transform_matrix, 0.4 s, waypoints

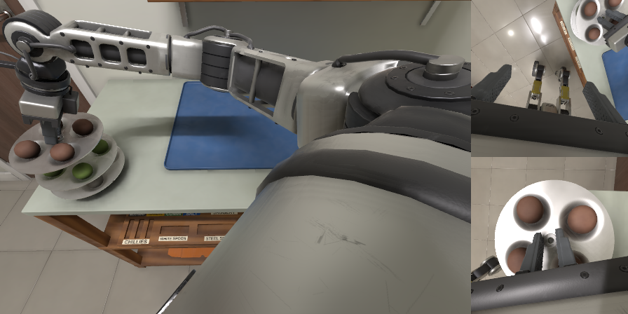R 590 -50 164, 26 39 -88, 83 -56 0, 20. L 461 108 434, 0 0 -100, 0 -100 0, 110. Base. Head -51 52. Camera 87 -58 481, 39 -48 -79, -78 -63 0
right matrix: 0.492 0.831 0.259 0.590 0.733 -0.556 0.391 -0.050 0.469 -0.002 -0.883 0.164; gripper: 0.020
left matrix: 1.000 0.000 0.000 0.461 0.000 -1.000 0.000 0.108 0.000 0.000 -1.000 0.434; gripper: 0.110
base: 0.000 0.000 0.000
head: -0.890 0.908

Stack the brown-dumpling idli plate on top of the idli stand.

right matrix: 0.499 0.826 0.262 0.590 0.729 -0.564 0.389 -0.050 0.469 -0.003 -0.883 0.152; gripper: 0.000
left matrix: 1.000 0.000 0.001 0.461 0.000 -1.000 0.000 0.108 0.001 0.000 -1.000 0.434
head: -0.893 0.906
